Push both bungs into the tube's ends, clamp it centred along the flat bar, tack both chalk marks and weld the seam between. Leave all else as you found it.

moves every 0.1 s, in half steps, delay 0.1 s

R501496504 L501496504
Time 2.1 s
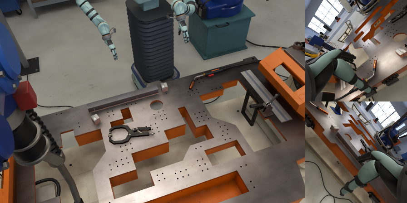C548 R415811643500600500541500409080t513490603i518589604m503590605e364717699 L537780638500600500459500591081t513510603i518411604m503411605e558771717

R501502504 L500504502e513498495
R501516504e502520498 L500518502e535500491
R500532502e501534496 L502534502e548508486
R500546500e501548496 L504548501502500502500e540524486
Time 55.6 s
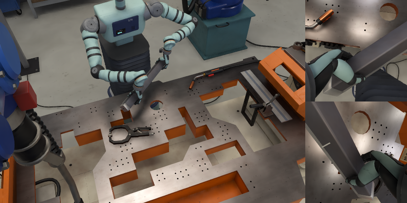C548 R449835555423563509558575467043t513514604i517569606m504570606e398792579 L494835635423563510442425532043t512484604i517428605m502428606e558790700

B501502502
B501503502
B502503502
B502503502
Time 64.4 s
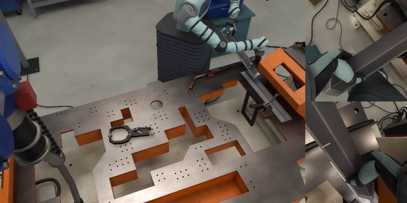C548 R662847627445571456567569528043t513514604i517569606m504570606e599790631 L634839714444571457433431473043t512484604i517428605m502428606e653794801

R502500508 L501492504504498499500
R499496506502500500500 L501492504504500499500
R497494507 L499492504
R495494505502500500500
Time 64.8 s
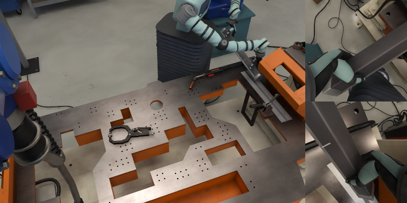C548 R663849627445572457566569530043t513513604i517569606m504570606e601789632 L634840714444572459434431470043t512484604i517428605m502428606e654795800

L501490504
hold
hold
R495500503t502529492i500477495m500486497
Rt500509499i500493500m500496500
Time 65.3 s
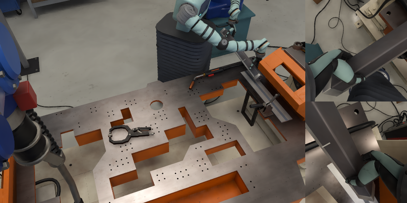C548 R663850628445572458566569531043t513513604i517569606m504569606e601789633 L634840714444572459434431470043t512484604i517428605m502428606e654795800

Rt500501500i500501500m500501500
Rt500500499i500503500m500503500
Rt500500499i500503500m500503500
R494496501t500499500i500503500m500503500 L502488502500500500500
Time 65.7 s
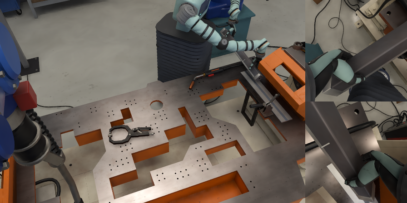C548 R663850628445572458566569531048t513510604i517571606m504571606e601790633 L634840714444572459434431470043t512484604i517428605m502428606e654795800

Rt500495500i500506500m500506500
Rt500487500i500511500m500510499
Rt500485500i500512500m500514499
Rt500490500i500509499m500509499
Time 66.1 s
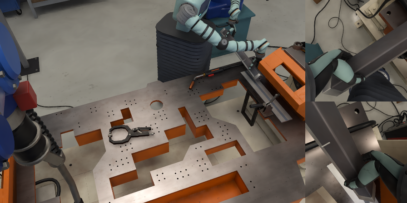C548 R663850628445572458566569531065t513501604i517580606m503579606e601790633 L634840714444572459434431470043t512484604i516428605m502428606e654795799

Rt500497500i500503499m500503499
Ri500499500m500498500
Ri500498500
Ri500498500 L501490504500500500500
L503490504498500502500
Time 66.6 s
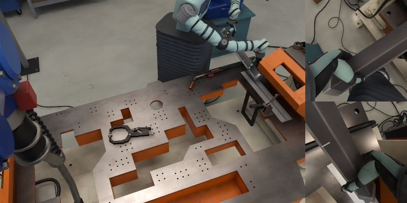C548 R663850628445572458566569531075t513495604i517584605m503583605e601790633 L634840714444571459434431470043t512484604i516428605m502428606e654795800

L503488504499500504500
L503488504499498504500
L503490504498498502500
L503490504498500502500
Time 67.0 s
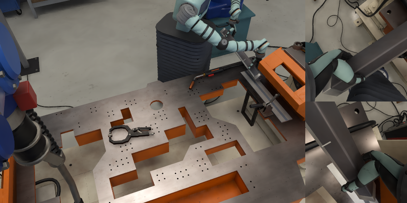C548 R663850628445572458566569531075t513496604i517583605m503583605e601790633 L635840714441569458437428470043t511484604i516428605m502427606e653794801

hold
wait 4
R495494503
hold
hold
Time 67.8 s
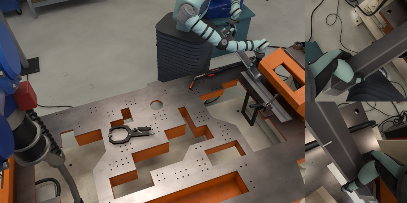C548 R663850628445572458566569531075t513496604i517583605m503583605e601790633 L635840714440568457438427471043t512484604i516428605m502427606e653794801

R499488506
R504480509
R509468515
R514456520t500498500i500502500m500502500
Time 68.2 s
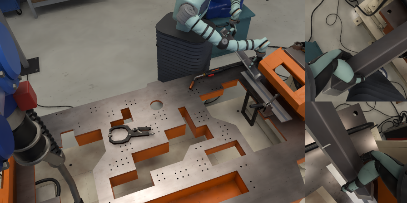C548 R665847629445572458566569531075t513496604i517583605m503583605e602788634 L635840714440568457438427471043t512484604i516428605m502427606e653794801

R509448516499498496500t500494499i500506499m500507500
R498446509500494490500m500506500
R473444495501490484500 L503490495
R448442484502486477500 L504490487
